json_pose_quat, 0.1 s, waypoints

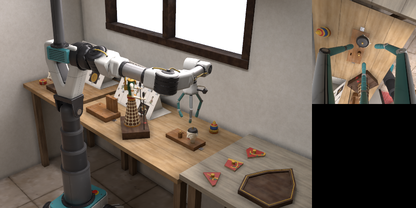R 358 -534 184, 0 0 -100, -88 47 0, 78, tips 0 -45 200, 39 23 199, -40 22 200. Base. Camera -1298 -1364 1104, 77 48 -42, 53 -85 0
{"arm": {"position": [0.358, -0.534, 0.184], "rotation": [0.000, -0.515, 0.857, 0.002], "gripper": 0.078, "thumb": [0.000, -0.045, 0.200], "index": [0.039, 0.023, 0.199], "middle": [-0.040, 0.022, 0.200]}, "base": [0.000, 0.000, 0.000]}

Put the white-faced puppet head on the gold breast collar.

{"arm": {"position": [0.361, -0.554, 0.168], "rotation": [0.000, -0.407, 0.913, -0.001], "gripper": 0.077, "index": [0.040, 0.023, 0.199], "middle": [-0.039, 0.022, 0.199]}}
